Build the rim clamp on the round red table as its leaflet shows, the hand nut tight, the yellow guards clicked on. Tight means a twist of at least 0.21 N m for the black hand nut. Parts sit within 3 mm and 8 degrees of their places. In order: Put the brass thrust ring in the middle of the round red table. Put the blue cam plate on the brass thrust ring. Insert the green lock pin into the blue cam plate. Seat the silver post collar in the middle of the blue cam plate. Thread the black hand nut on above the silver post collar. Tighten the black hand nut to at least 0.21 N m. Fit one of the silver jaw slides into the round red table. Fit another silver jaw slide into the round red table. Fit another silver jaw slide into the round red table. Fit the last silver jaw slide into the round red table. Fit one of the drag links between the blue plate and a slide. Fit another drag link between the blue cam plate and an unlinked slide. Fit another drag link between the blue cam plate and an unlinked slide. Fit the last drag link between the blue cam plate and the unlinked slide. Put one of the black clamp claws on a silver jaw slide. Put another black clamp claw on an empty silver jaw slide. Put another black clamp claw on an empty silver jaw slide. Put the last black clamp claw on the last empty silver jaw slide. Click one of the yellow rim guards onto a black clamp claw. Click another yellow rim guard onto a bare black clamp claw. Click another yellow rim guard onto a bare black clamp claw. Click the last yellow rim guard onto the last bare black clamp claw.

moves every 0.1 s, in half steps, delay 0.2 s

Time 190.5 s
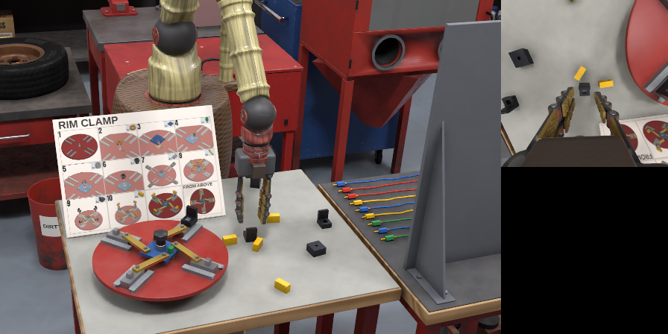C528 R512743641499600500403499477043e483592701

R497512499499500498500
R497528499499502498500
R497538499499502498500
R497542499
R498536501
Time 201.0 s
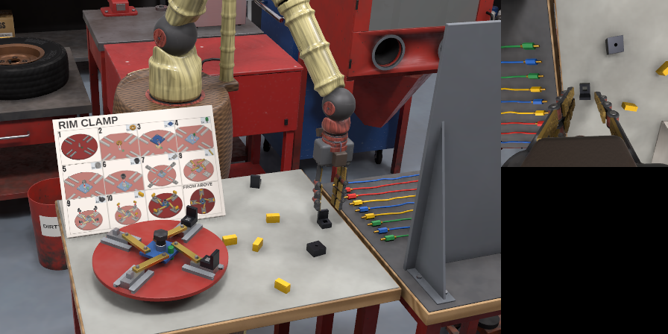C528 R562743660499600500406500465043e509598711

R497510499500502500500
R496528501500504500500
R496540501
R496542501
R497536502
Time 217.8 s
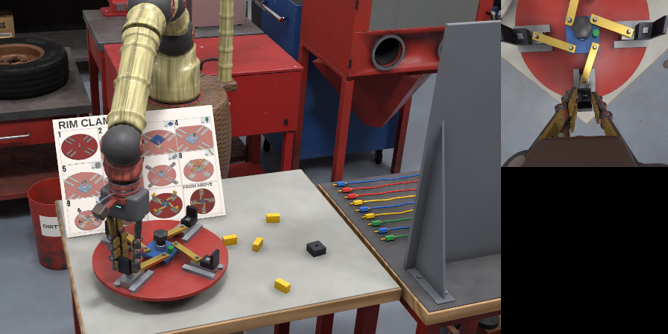C528 R444732571500600500590500456027e448618668

hold
hold
R503496505
R506496506
hold
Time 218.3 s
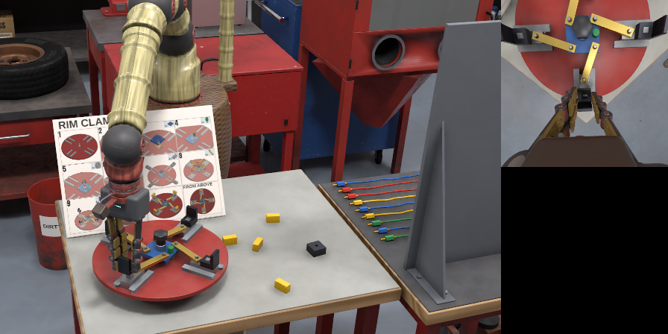C528 R444732571500600500590500456027e448618668

R502494503
hold
hold
R498506501
R496518501
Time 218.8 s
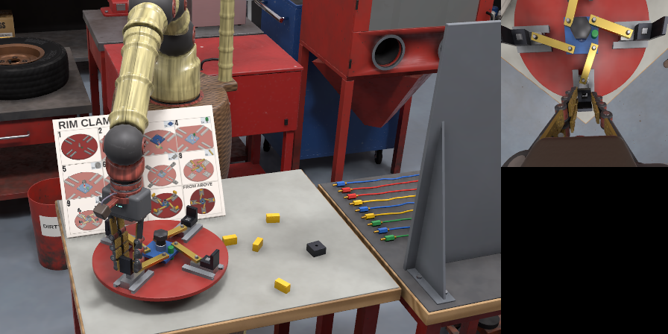C528 R444732571500600499590500456027e448618668

R497524502
R499520503499500498500
R502508503
hold
hold
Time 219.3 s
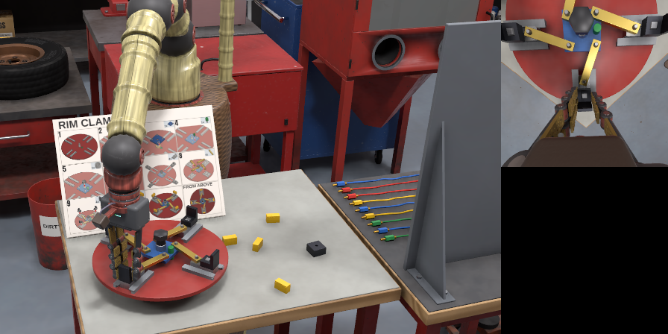C528 R444737571501600500590499456027e448621667

R499498503500500500510
hold
hold
hold
R502496503
R502494503
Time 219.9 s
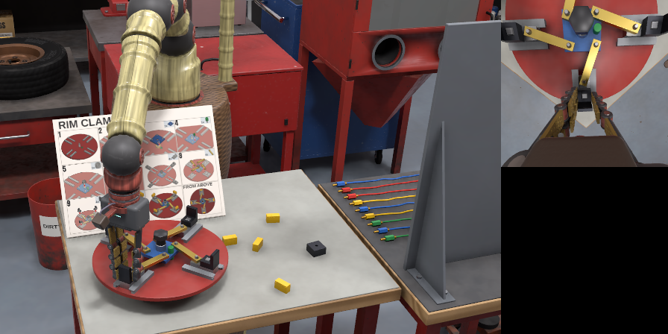C528 R444737571501600500590499456030e447622667

hold
hold
hold
R501474502
R502452503
R506430508500502500500
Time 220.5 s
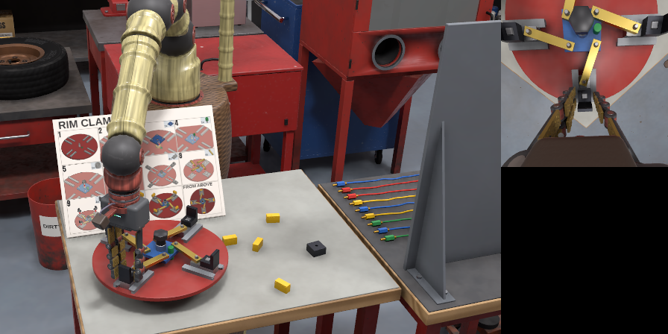C528 R444737571501600500590499456037e447622667

R513428520501506502493
R533442543500512500500
R555464567502518499500
R570484583501524502500
R577494590501528502500
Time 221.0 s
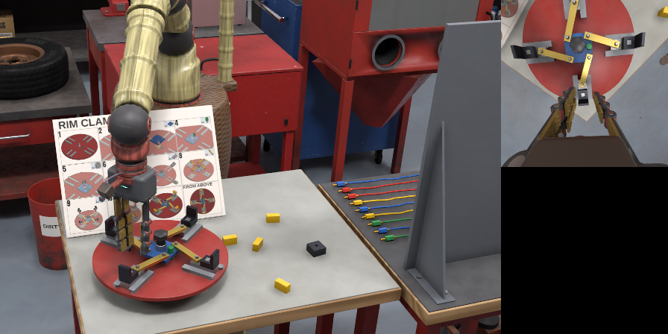C528 R449722577501600499587499450036e450610673

R578506595502528499500
R577508593502528499500
R575510594502530499500
R577512593502532499500
R577516593502530499500
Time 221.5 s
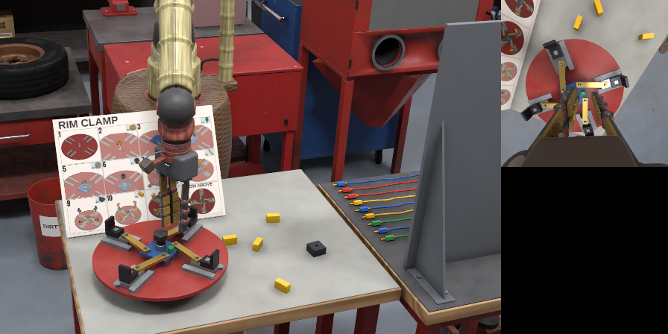C528 R470723601500600499571499430030e459595687

R576522591503530501500
R573534588502528499500
R568546584502528499500
R555560571502524499500
R540568553502520499500
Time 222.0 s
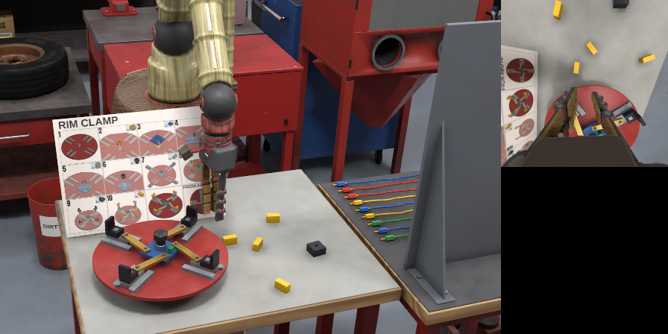C528 R491730625499600499548499412030e469588699

R523562530502516499500
R507546514501510497500
R499520503
hold
R497496502
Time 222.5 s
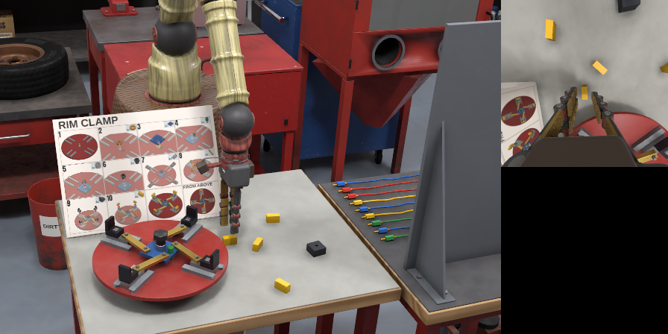C528 R499746635500600499534499406030e477594697

hold
hold
R498498501
R496498501
R496498501
hold
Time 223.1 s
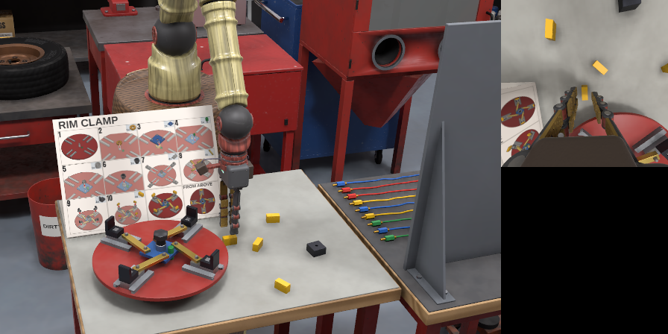C528 R499746635500600499534499406030e477594697

hold
R497516499
R497536499
R496542501
R497534499
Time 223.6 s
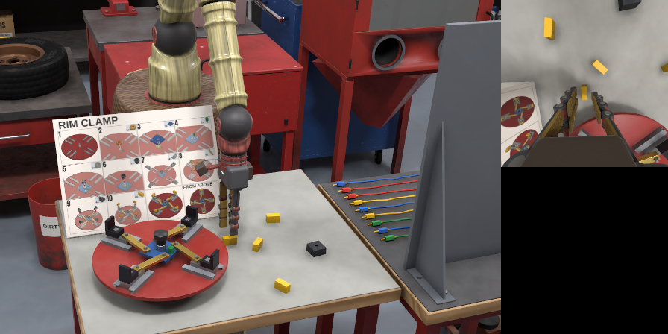C528 R499748635500600499534499406030e477595696

R498518501
hold
hold
R498496504498500501477
Re506504487
